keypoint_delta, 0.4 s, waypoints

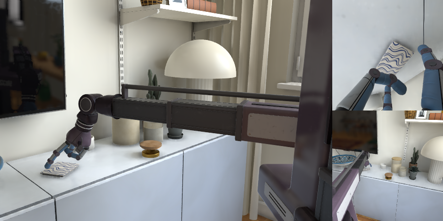R -346 408 1007, -40 91 9, -89 -41 20, 111, tips 0 27 98, 71 41 147, -71 41 147. Camera 441, 0 20 98, 100 -1 0

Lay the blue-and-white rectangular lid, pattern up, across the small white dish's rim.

R501514499501503501495495504t500499498i500500500m500500500
